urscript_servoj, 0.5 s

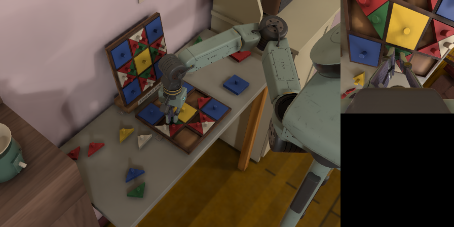R joints 53 103 -84 123 -76 87 -36, 620 70 46, 0 0 -100, -96 -29 0, 10. Torso joints 592. Base. Camera 56 736 1133, 41 -48 -77, -77 -64 -1
servoj([0.9221, 1.8057, -1.4690, 2.1402, -1.3219, 1.5270, -0.6361])
rq_move(234)
set_torso([0.592])
set_base([0.000, 0.000, 0.0000])

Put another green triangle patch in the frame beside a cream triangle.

servoj([0.9253, 1.8023, -1.4723, 2.1455, -1.3277, 1.5220, -0.6351])
rq_move(212)
